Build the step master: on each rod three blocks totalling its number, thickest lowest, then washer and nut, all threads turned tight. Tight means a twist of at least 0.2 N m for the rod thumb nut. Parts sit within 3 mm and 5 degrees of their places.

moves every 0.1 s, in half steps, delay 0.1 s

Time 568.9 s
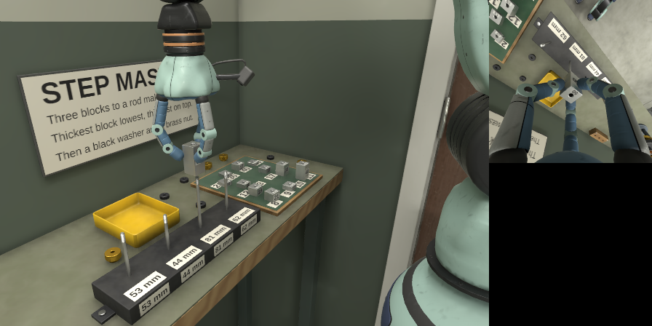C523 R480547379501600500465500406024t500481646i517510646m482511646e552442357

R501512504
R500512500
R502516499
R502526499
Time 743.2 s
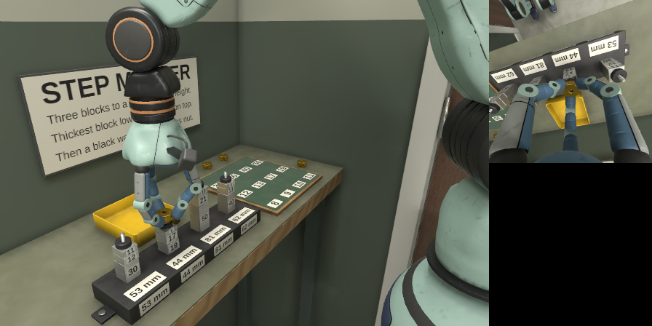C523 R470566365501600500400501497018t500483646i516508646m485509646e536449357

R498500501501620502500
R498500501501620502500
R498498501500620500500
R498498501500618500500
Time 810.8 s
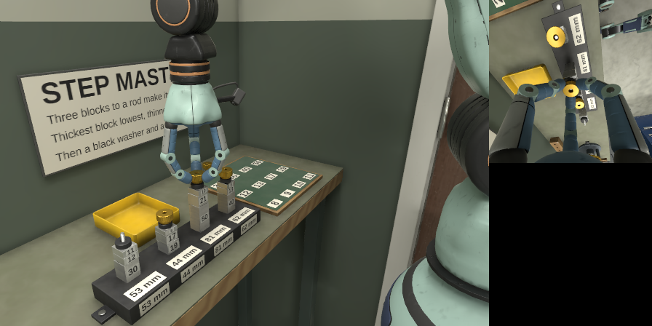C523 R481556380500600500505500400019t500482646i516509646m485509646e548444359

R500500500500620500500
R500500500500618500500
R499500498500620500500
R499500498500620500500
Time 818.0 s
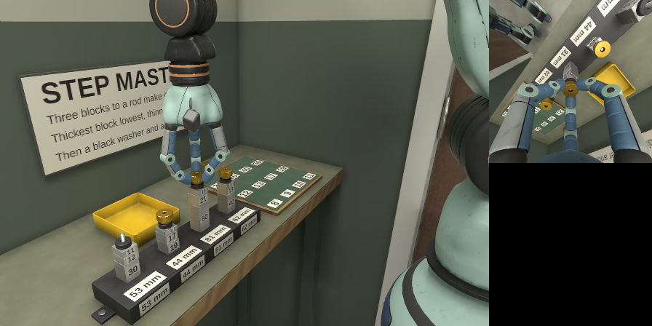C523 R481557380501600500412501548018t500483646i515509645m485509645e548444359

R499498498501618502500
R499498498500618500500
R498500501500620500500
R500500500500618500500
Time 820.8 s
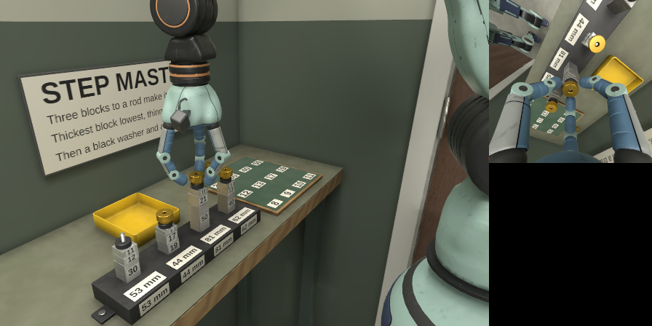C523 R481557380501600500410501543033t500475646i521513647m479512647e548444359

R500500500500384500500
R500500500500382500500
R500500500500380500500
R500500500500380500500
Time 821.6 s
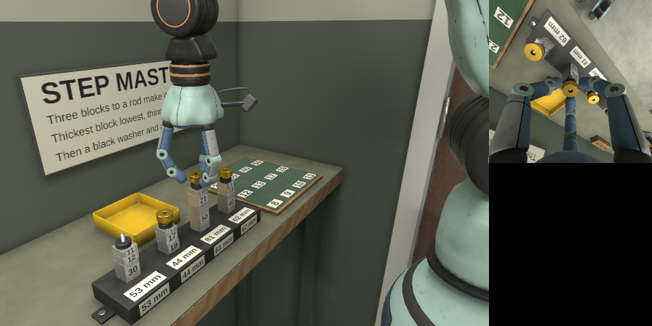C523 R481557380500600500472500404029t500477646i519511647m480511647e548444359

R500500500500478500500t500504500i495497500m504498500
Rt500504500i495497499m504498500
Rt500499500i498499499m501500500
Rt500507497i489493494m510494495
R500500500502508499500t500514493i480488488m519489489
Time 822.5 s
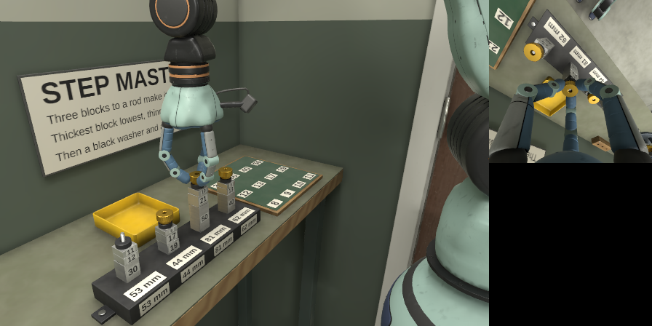C523 R481557380501600500455501410018t500482646i514509646m486509646e548444359

R500498500500606500500t500516492i478486485m520487487
R500500500500606500500t500518490i476485483m522485485
R501500502500606500500
R500498500500606500500
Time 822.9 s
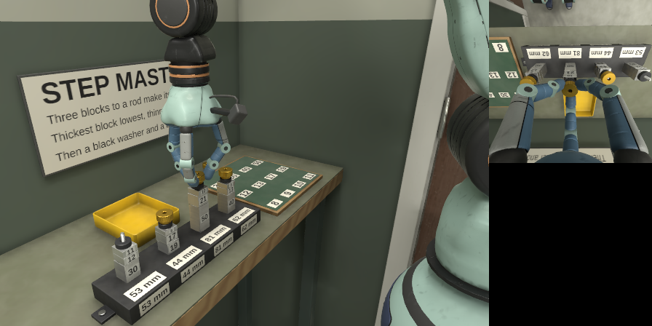C523 R481557380501600500405501469018t500482646i514509646m485509646e548444359

R500498500500604500500
R500500500500604500500
R502500499500606500500
R502498499500606500500t500516492i480486486m519487487
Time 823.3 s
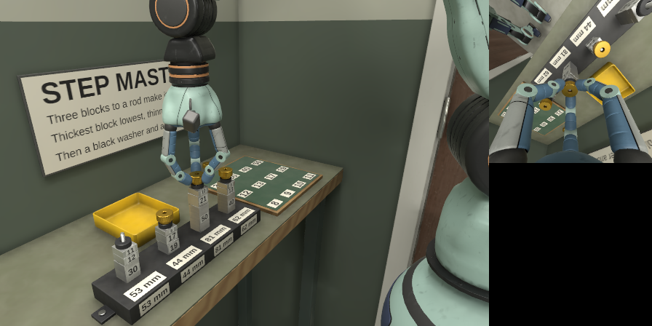C523 R481557380501600500411501546018t500482646i514509646m485509646e548444359

R500498500500604500500t500513494i483488489m516488490
R500500500500604500500t500515493i480487487m518486488
R499500498500606500500t500518491i477486485m521485486
R499500498500608500500t500519490i475487484m521484485
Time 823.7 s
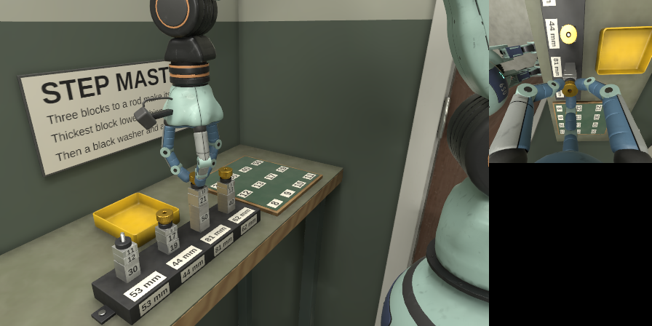C523 R481557380501600500470500596019t500482646i515507646m486509646e548444359

R499500498500602500500
R497500499503594501500i473489483
R496500500503582501500
R497500499500570500500i472493483m517481485
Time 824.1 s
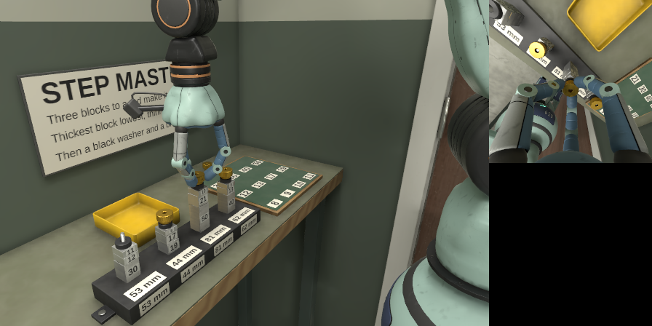C523 R481557380501600500544500590018t500482646i517504646m488511645e548444359

R500498500500558500500i472496484m517478485
R500498500500544500500i471498485m515475485
R500498500500524500500i471501485m513473485
R502498499500510500500
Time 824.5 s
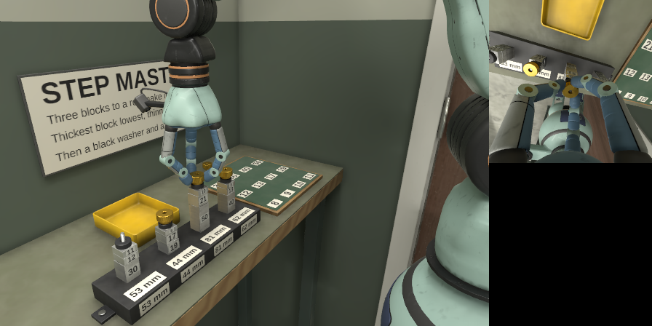C523 R481557380501600500578499563018t500483645i516500645m490515645e548444359

Rt501517491i470503486m513471485
Rt501518490i470504485m512470484
R502498499500502500500
R502498499500516500500t501518490i469506485m512469484
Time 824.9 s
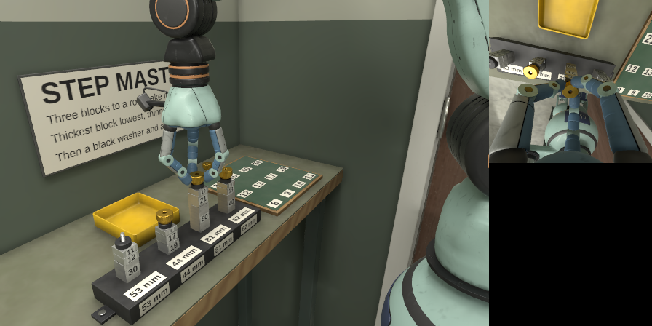C523 R481557380501600500580499560018t500483645i516501645m490514645e548444359

R501498497500526500500
R501498497500520500500t501518490i469507485
Rt501517491i469506485
R501498497500504500500t501517491
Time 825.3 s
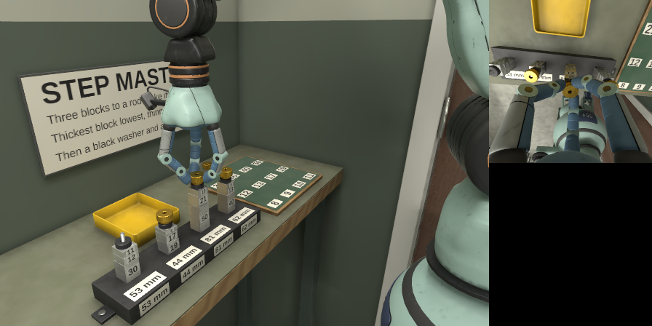C523 R481557380501600500587499550018t500483645i516501645m489514645e548444359

Rt501517491
Rt501513493i475503489m512477488
Rt500505498i493500497m505493497
R501496497t500499500i501501500m499500500
Rt500497500i502502500m497501500
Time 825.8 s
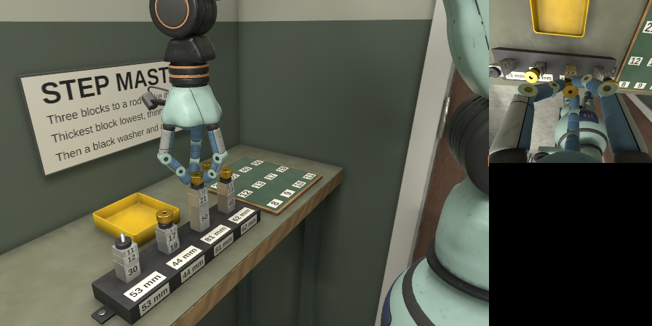C523 R481557380501600500587499549019t500483645i517501646m489515645e548444359

Rt500495500i503504500m494501500
Rt500492501i506508500m491500501
Rt500495501i506509500m492499501
Ri503509501m494498501
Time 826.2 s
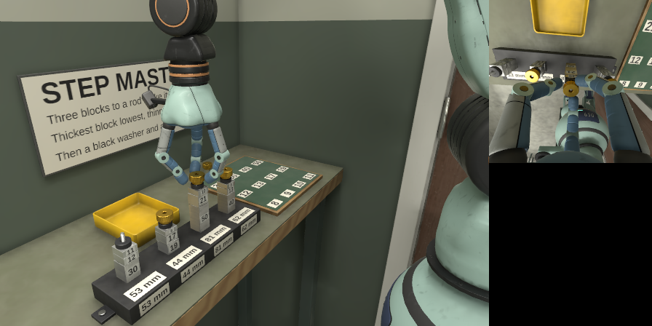C523 R481557380501600500587499548031t500476646i522506646m482516646e548444359

R501498502t500499500i500505500
R501488502500498500500i498502500m499499500
R500476504500496500500i499501500m500499500
R498474522501488502500i499500500
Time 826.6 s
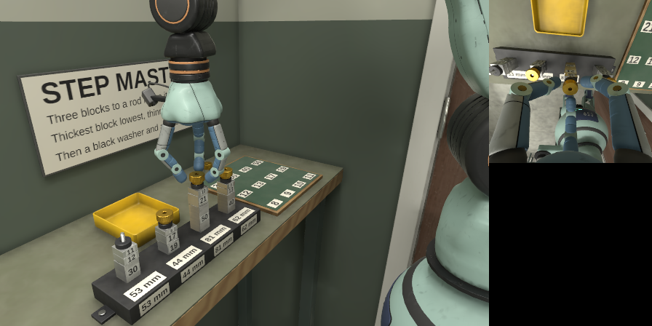C523 R481555380501600500587499549036t500474646i523513646m478514647e549444358

R499482548501476502500
R495502579503456501500
R493520601503440501500
R492528614503424501500
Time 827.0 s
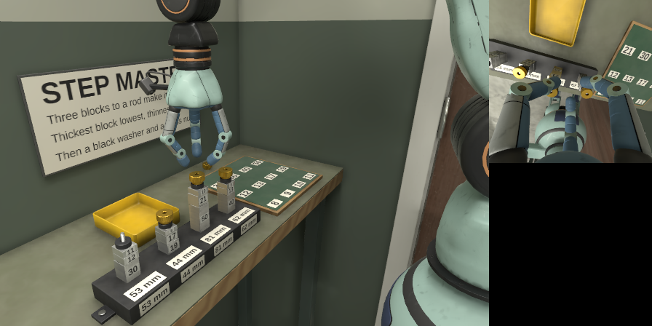C523 R480553393499600501572500569035t500474646i522513646m478513646e548444361

R493528618505412502500
R494528615508406504500
R495530613508404504500
R494530615509402501500
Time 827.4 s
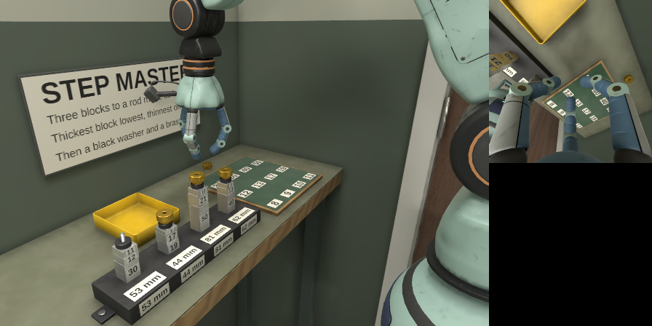C523 R479559418497600502515499599035t500474646i522513646m478513646e541450371

R492530616511404500500
R492532616511408500500
R494534615509414501500
R493542607509426501500
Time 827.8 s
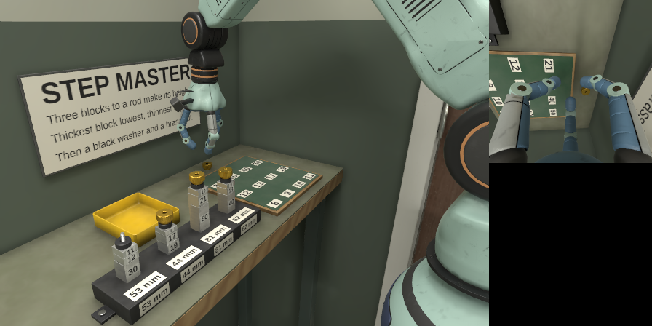C523 R477566443494600504447493585035t500474646i522513646m478513646e534459385

R494548592508442499500
R496548563506462500500
R498542535504480500500
R499530515
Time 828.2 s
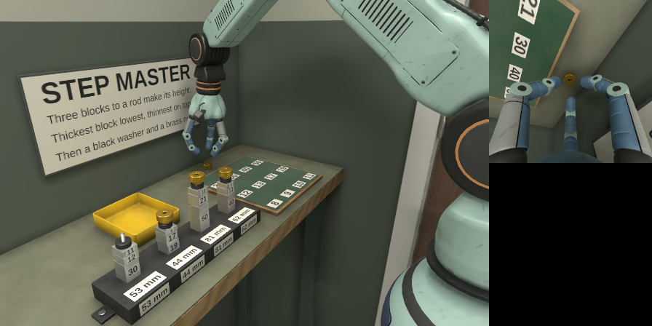C523 R476576461492600505420491559035t500474646i522513646m478513646e530472398

R499516503
R497506499
hold
R500500500
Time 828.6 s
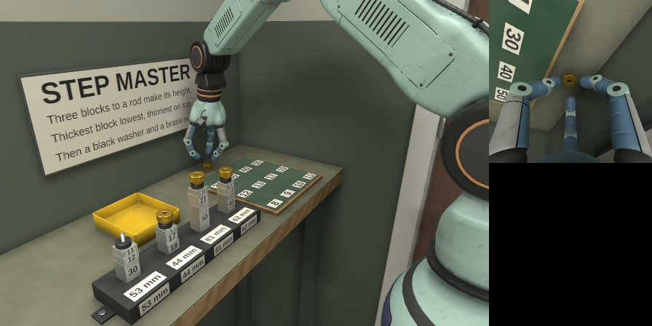C523 R476579462492599506419490558035t500474646i522513646m478513646e529475400

hold
R500502500
R500506500
R500512500
R500520500
R500526500
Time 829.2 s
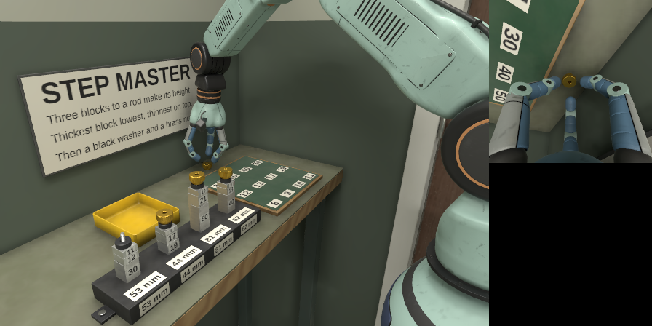C523 R476581462492599506419490558035t500474646i522513646m478513646e529475400

R500522500
R499514498t500504500i497498500m504497500
R499508498
R500506500t500504500i496498500m504497500
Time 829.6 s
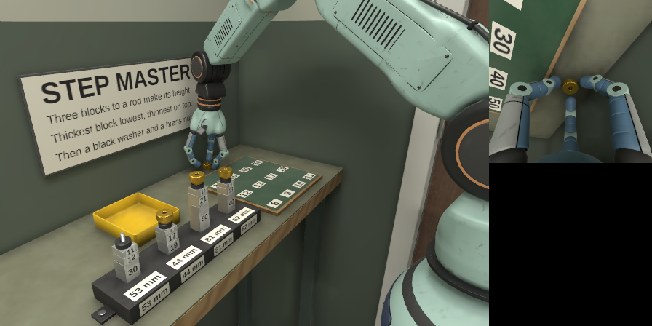C523 R476585462492599506419490558034t500475646i522513646m479512647e528477401

Rt500504500i496498500m504498500
Rt500504500m504498500
Rt500504500i496498500m504498500
Rt500499500i496498500m501500500
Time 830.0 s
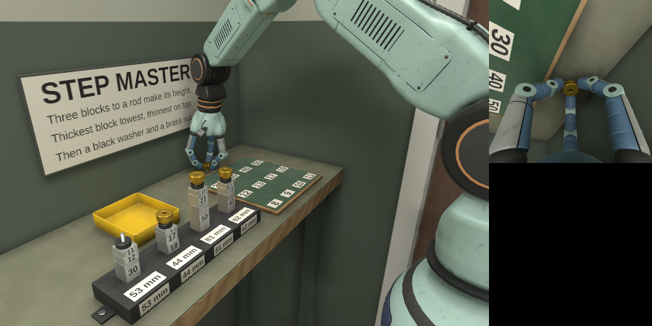C523 R476586462492599506419490558024t500480646i518510646m483510647e528477402

R500498500t500502499i496498498m504497498
R500492500t500508496i491495495m511493494
R500484500500498500500t500510496i490494494m513493493
R500470494500492500500m512494494
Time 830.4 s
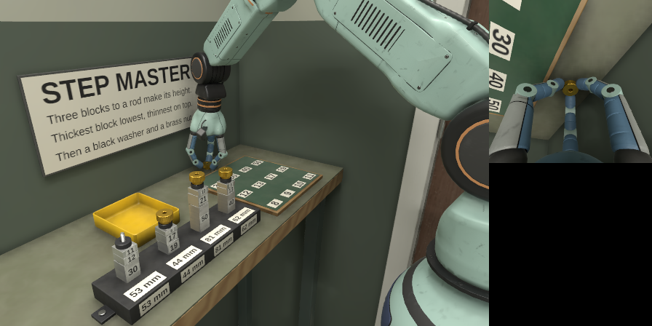C523 R476585462492599506419490558021t500481646i516509646m484508647e528477401

R499458485501482497500
R495452463500468496500
R490450440502454495500
R485456414504436494500t500509496i488493494m512493493
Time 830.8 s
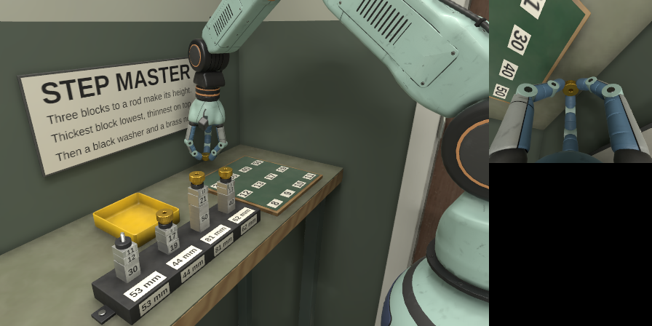C523 R475577458493600505412491546020t500482646i516509646m485508646e529472397

R483464397504420492500t500511495i487492493m514492492
R483472393501410491500t500512495i485491492m515491492
R484476395501406491500m515492492
R484478399501404491500
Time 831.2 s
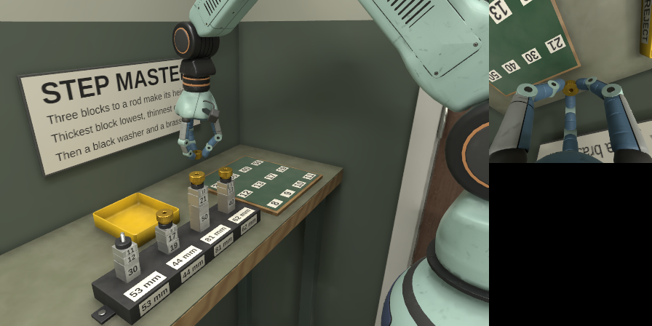C523 R472569437495600504401495490019t500482646i516509646m486508646e531462385

R486480405501406491500
R484480406499402492500
R485480409497404493500
R485480409497404493500
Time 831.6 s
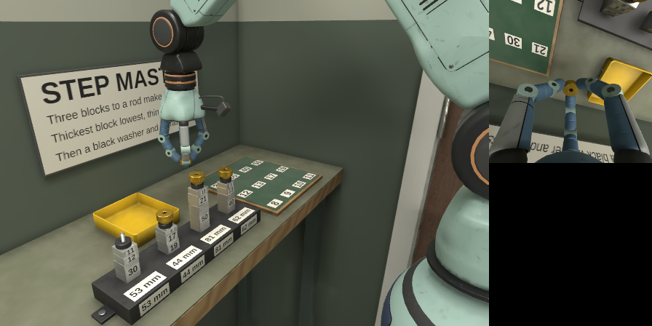C523 R469564416498600503433501426019t500482646i516509646m486508646e532456375

R484480408498404494500
R486482407496404495500
R485478403494402496500
R484478401494402496500
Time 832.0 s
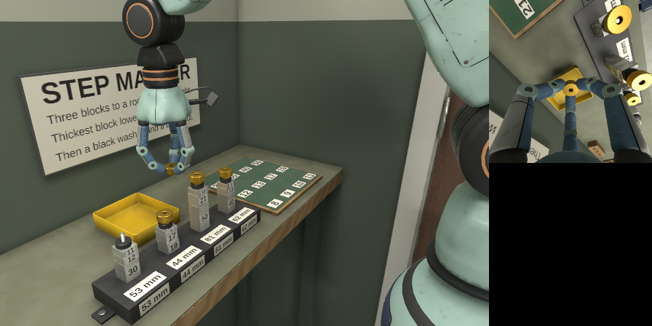C523 R466560395502600501499501400019t500482646i516509646m486508646e534452366

R483478397494404496500
R483478393492406496500
R481480387492408496500
R482488389493422498500
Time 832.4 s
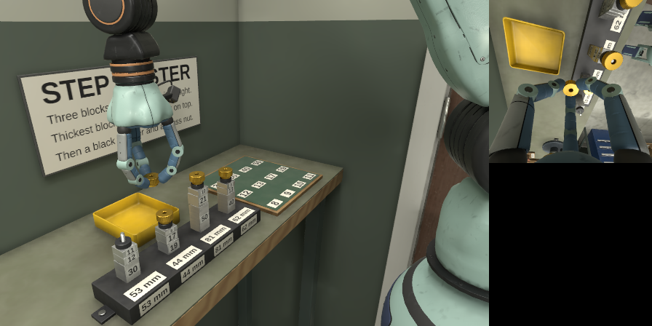C523 R463555372505600499566496425019t500482646i516509646m486508646e534450359

R484500399493436498500
R488516430495460498500
R493528458497480499500
R497524482t500510495i487493493m512494494
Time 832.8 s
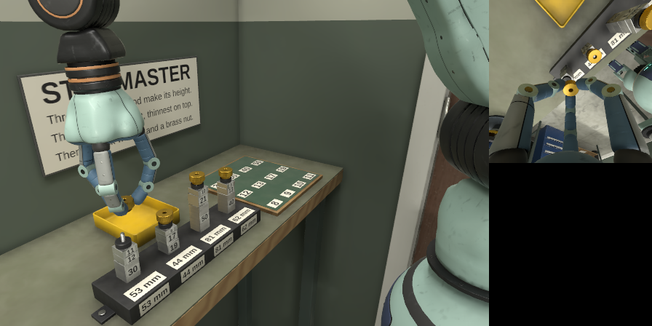C523 R460555352507600499593493465019t500482646i516509646m486508646e531451353

R500516494t500508497i489494495m509495496
hold
Rt500508496
Rm510495495
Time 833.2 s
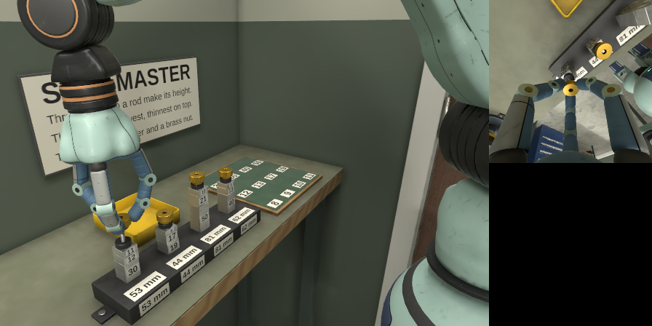C523 R459559349507600498594493468020t500482646i516509646m485508646e529452352

hold
hold
R500504500496500500500
R498508501493500498500
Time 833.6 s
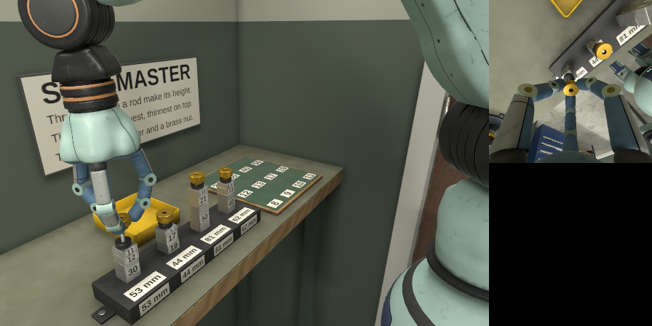C523 R459559349507600498594493467020t500482646i516509646m485509646e529452352

R498510501
R500512500
R500514500
R500514500
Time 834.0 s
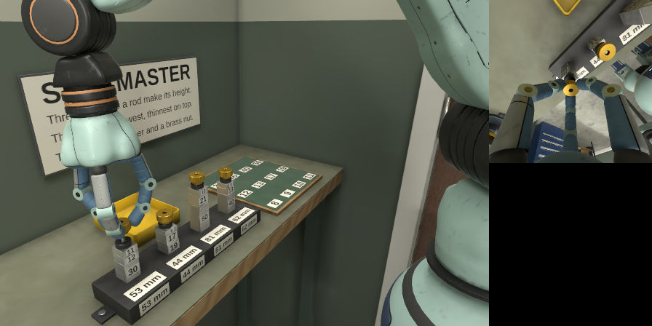C523 R459561349508600495594491468020t500482646i516509646m485509646e528453353

R500510500
R500504500i489493494m511494494
Rt500509496i487492493m513493493
Rt500508496i489493494m511494494
R500502500
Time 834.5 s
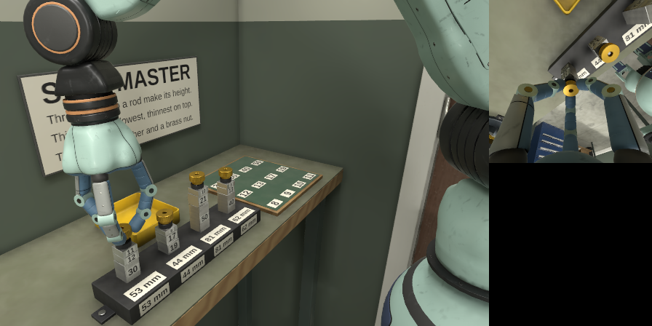C523 R459563349508600495594491468019t500482646i516509646m485509646e527454353

Rt500509496i487492493m513493493
R500502500500508500500t500511495i485491492m515492492
R501502502500548500500
R501502502500590500500
R501502502500610500500
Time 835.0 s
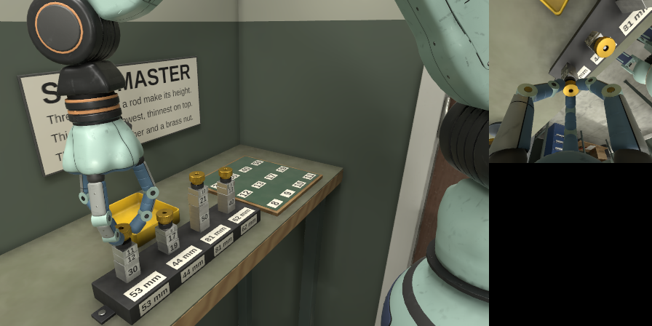C523 R459563349506600493584491446019t500482645i516509646m485509646e527453353

R501502502500616500500
R501502502500618500500
R501502502500616500500
R501502502500616500500
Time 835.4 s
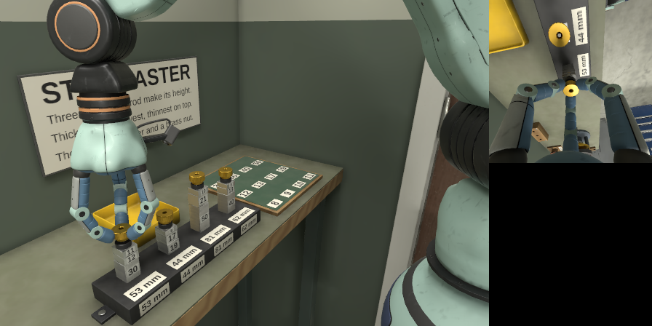C523 R459563349499600491514492401019t500482645i516509646m486509646e530452354

R500502500500614500500
R502502499500616500500
R502502499500614500500
R500502500500614500500
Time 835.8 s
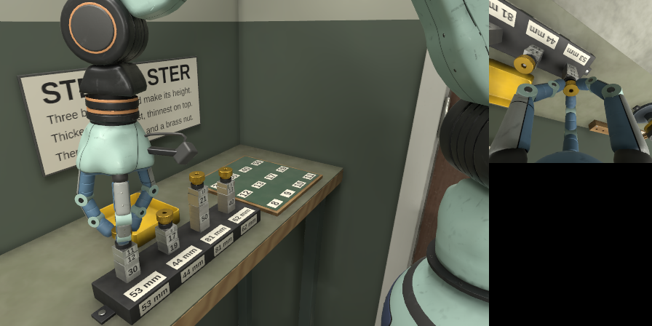C523 R459563349493600495434492426019t500483645i516509646m486509646e533450353

R500502500500616500500
R500502500500614500500
R499502498500614500500
R499502498500614500500
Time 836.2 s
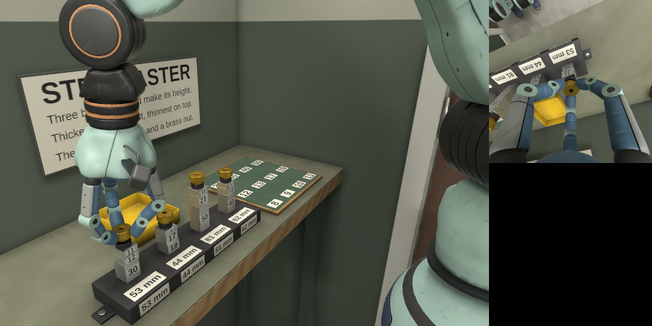C523 R459563349492600503400492502019t500482645i516509646m486509646e534449352

R499502498500616500500
R497502499500614500500
R497502499500616500500
R497502499500614500500
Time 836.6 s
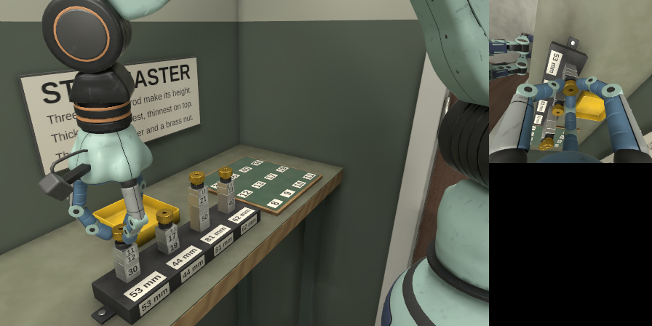C523 R459563349497600508437492578019t500482646i516509646m486508646e532450350

R498502501500614500500
R498502501500614500500
R498502501500614500500
R498502501500616500500
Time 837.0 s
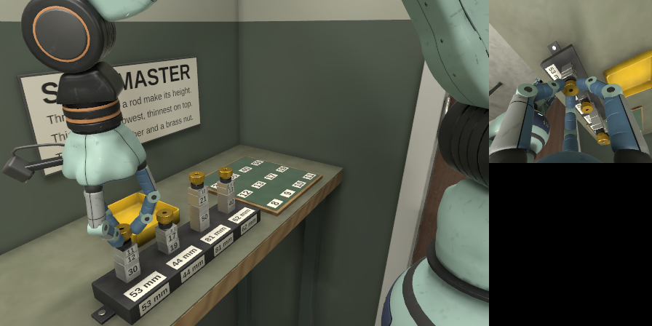C523 R460563349504600508518492598019t500482646i516509646m486508646e529452350

R496502501500616500500
R496502501499614498500
R498502501499610498500t500509496i488494494m510494495
R499502503502578499500t500503499i496498498m504498498
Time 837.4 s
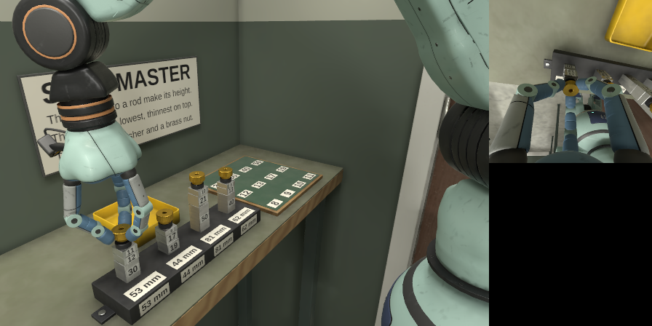C523 R459563349509600502586491550019t500482645i516509646m486509646e527454351

R499502503502542499500t500499500i501500500m499500500
R500502500500508500500t500497500i503501500m498502500
R501502502500478500500t500496500i503502500m497502500
R501502502500436500500
